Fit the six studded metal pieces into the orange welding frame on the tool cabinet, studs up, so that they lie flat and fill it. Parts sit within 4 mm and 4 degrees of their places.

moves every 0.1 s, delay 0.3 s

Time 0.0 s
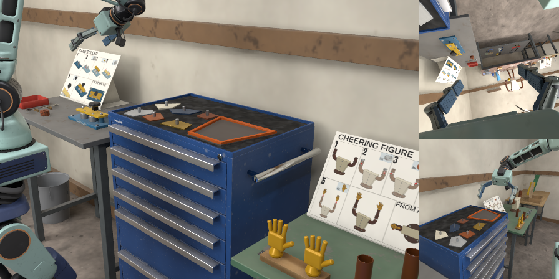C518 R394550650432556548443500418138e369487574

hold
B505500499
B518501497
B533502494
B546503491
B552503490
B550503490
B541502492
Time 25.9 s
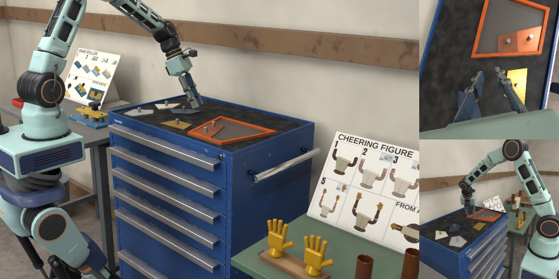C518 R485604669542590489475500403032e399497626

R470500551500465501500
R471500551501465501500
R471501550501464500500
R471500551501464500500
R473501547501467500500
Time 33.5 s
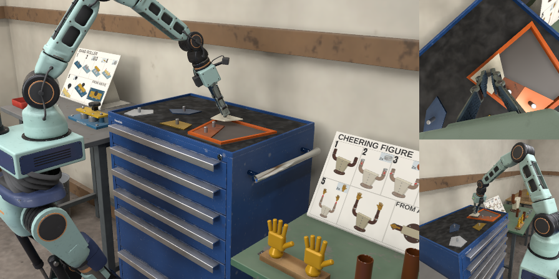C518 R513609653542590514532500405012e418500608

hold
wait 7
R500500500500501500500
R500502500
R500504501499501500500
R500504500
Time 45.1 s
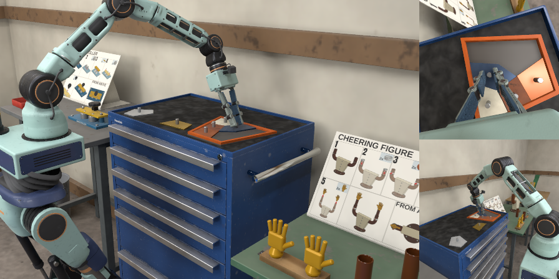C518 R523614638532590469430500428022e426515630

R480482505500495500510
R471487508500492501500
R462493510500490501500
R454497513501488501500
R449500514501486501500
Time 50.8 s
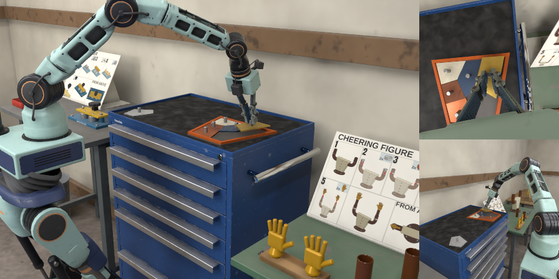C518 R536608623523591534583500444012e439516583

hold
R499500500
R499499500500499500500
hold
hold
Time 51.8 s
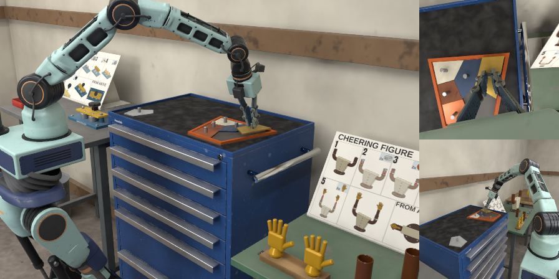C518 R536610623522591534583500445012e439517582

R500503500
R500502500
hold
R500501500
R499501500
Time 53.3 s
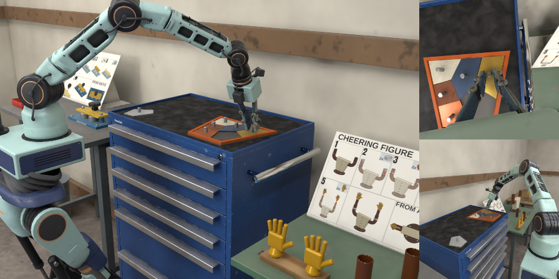C518 R536614623522591534583501444022e440518582

R496484502500499500500
R490480506500498500500
R482482511500496500510
R473488517500494501500
R464494523500492501500
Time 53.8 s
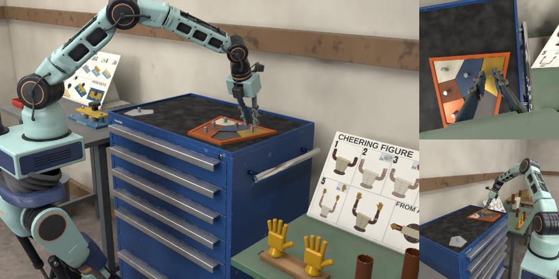C518 R535609623522591535584501445022e439516582

R456498528499490500500
R452499531499489500500
R451499531500489500500
R452500531500488501500
R452500531500488501500
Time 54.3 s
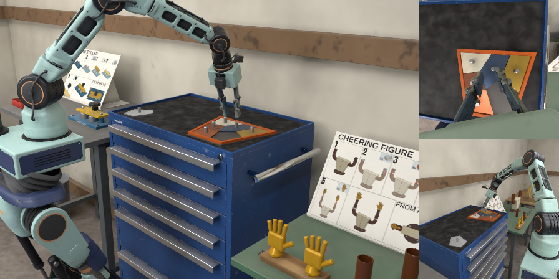C518 R516604635517592537591500458032e429506584

R452500531500489501500
R450500531500489501500
R451500531500488500500
R452500531500488500500
R452499531500489501500
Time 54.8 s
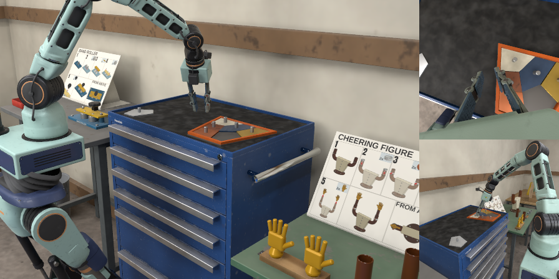C518 R487604654508592539598500480032e415496589

R451500531499489501500
R451500531499489501500
R452500531500489500500
R452500531500488500500e493497507
R451500531500488501500
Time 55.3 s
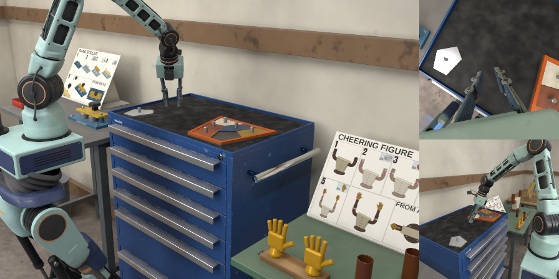C518 R460604672500592539600500501032e406492594

R455501528500490501500
R462502525501491500500
R472503518501493500500
R483504511500496501500
R490503506500498501500
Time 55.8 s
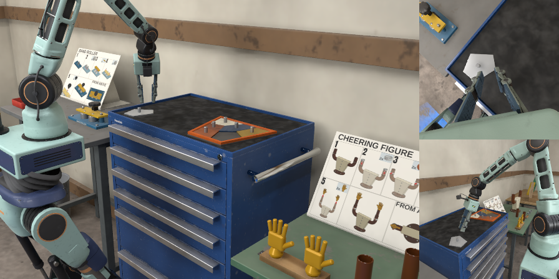C518 R435605688493592538598499521032e402491599

R496503503
R498503501
hold
hold
hold
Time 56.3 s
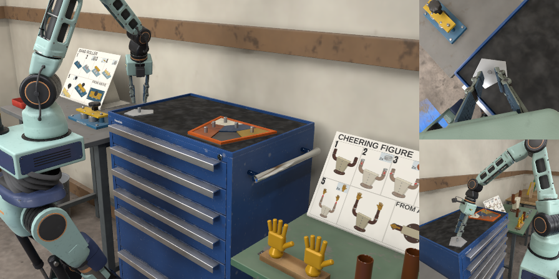C518 R430606691490592538597500525032e403491601

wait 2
R500509502500499499500
R499518504
R499519504
R499514502
R499509501
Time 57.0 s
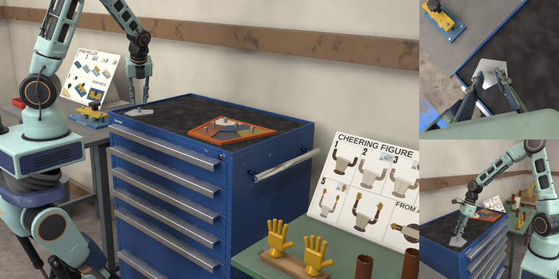C518 R429611692491592538597499526032e406493602

R500505501500500500468
hold
R500501500
hold
hold
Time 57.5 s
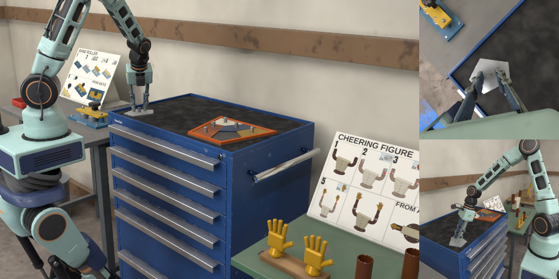C518 R429615693490592538597499526026e409494604

hold
hold
R500494500
R501487499500501500500
R506480495500505500500
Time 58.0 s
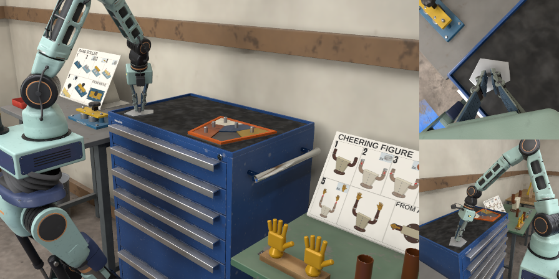C518 R429615693491592538597499526012e409494604

R512477489500510500500
R520480481500516500500
R526485474500522500500
R534491467500529500500
R540495463500534500500
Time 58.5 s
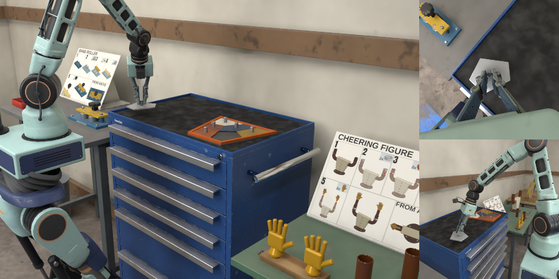C518 R434606688496592539599499511012e399490600

R543498460500536500500
R542499460499535500500
R542500460499536500500
R542500461499536499500
R541500461499535499500
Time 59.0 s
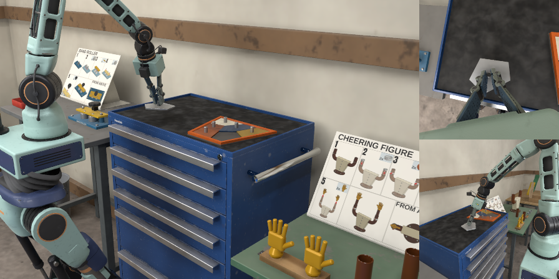C518 R453603670517592536590500457012e389487597

R542499461500536499500
R543499461500536499500
R543500462499536500500
R543500462499536500500
R544500462499535499500
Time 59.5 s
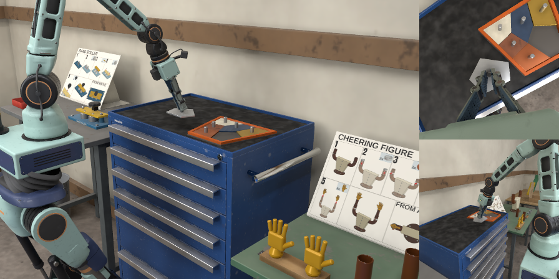C518 R476603648535592517543500410012e390487597

R541500463499533499500
R537500466500531499500
R533501471500527499500e526512507
R528503477499522499500
R522507481499518499500
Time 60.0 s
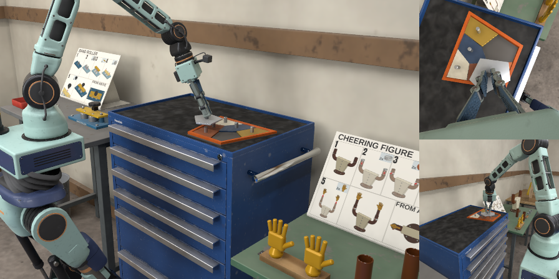C518 R499603627538592492478500402012e402491602

R516510486499513499500
R511510490500509499500
R508508493500506500500
R504507496500504500500
R502505498
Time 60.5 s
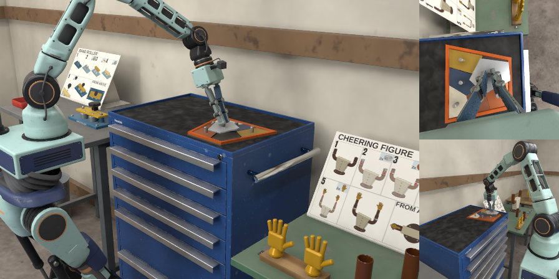C518 R512607616533592478444500417012e416499607

R500503500
R500502500
hold
R500501500
hold
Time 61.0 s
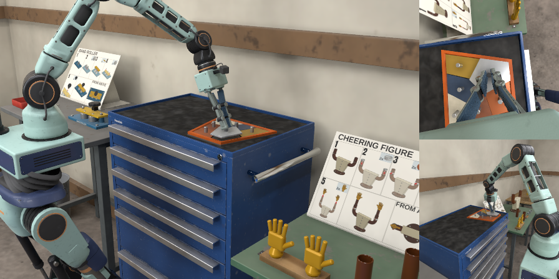C518 R513610614532592477441500419012e418500608

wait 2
R499501500
R499503500
R499504500
R500504501
R500504501
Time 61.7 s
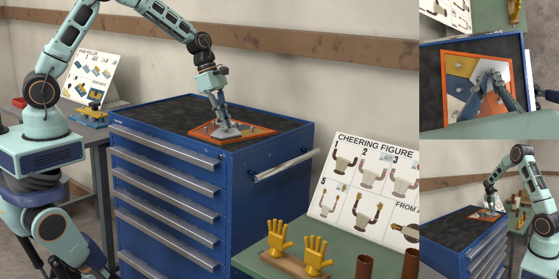C518 R513611614532592477441500419012e419501608

R500504500
R500503499
R500502499
R500502500
R500502500
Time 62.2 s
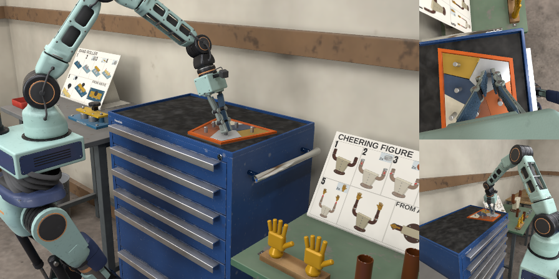C518 R513613614532592477442500419012e419501609

hold
hold
R500501500500500500510
hold
hold
hold
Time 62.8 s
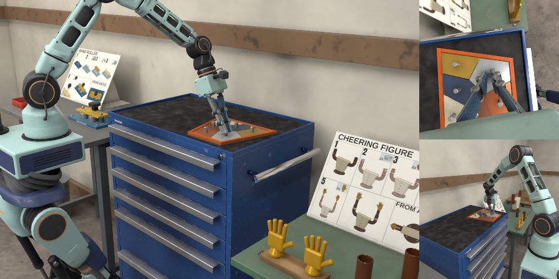C518 R513614614532592477442500419012e420502609

R500496500
R500490500
R498483500
R496480501500498500500
R493475503500494499540
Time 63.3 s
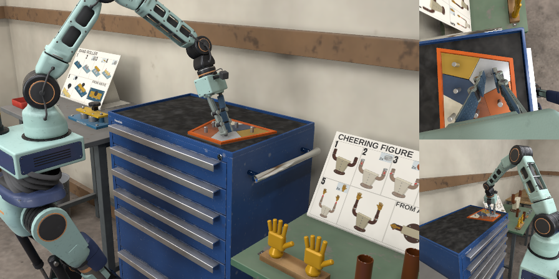C518 R513613614532592477441500419022e419501608

R488470504500490500540
R483463505500486500540
R478459507500482499540
R475459508499479499540
R474461509499478500540
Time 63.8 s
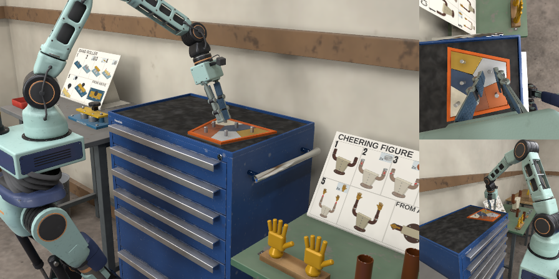C518 R510601615534592480449500414033e411496605

R475464508500478500540
R474466508500478500540
R476470508500481500535
R480476507500484500500
R486483505500487500500
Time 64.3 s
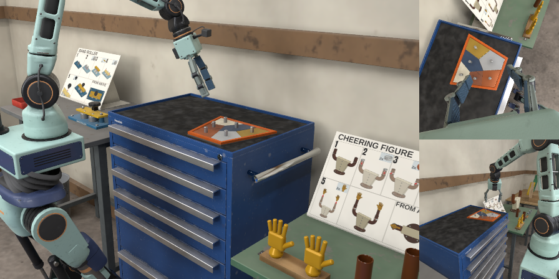C518 R496579620542591494485500401103e389487596

R491488503500491501500
R495493502500495501500
R498497501
hold
hold
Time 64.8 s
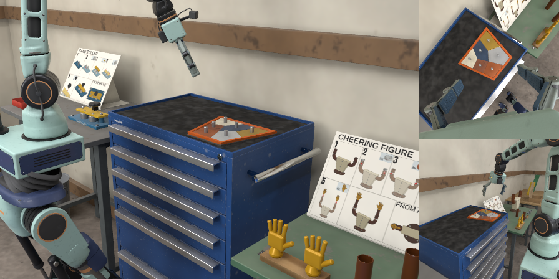C518 R486567623542590506514500401138e375485592

hold
hold
hold
hold
hold
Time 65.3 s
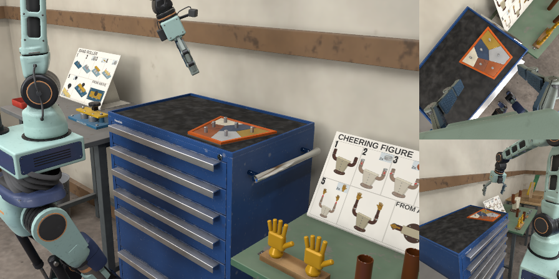C518 R486566623542591506515500401138e375485592

hold
hold
hold
hold
hold
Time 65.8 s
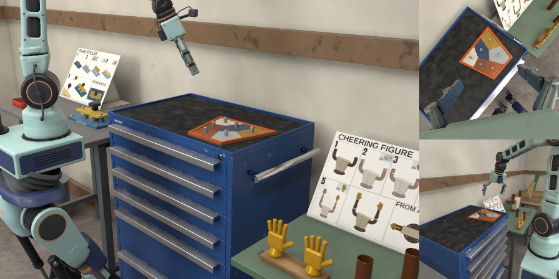C518 R486566623542591506515500401138e375485592

done
